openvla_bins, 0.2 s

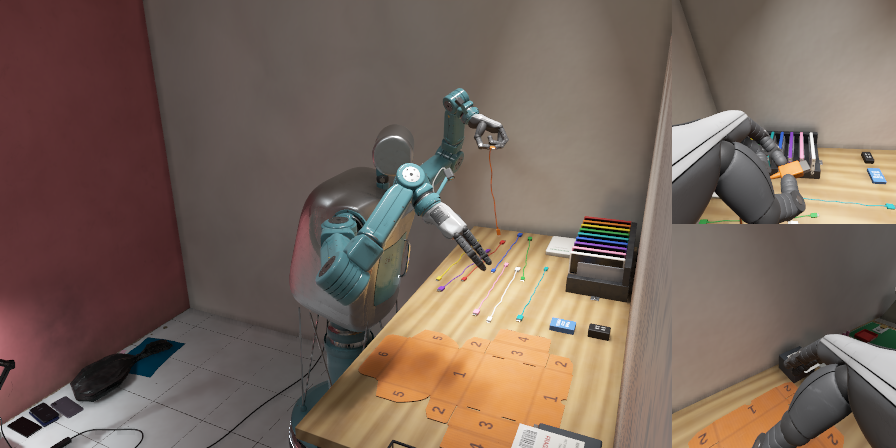R 316 63 1232, 65 70 31, 9 33 -94, 96, tips 15 -12 123, 21 106 124, 4 106 125. L 505 -237 1762, -1 95 -31, -99 2 10, 5, tips 18 -32 106, 18 -59 108, 6 -44 67. Base. Camera 804, -5 -94 -34

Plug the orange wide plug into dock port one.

128 128 128 128 128 128 255 128 128 128 128 128 128 128 128 128 128 128 128 128 128 128 7 128 128 128 128 128 128 128 128 128 128 128 128
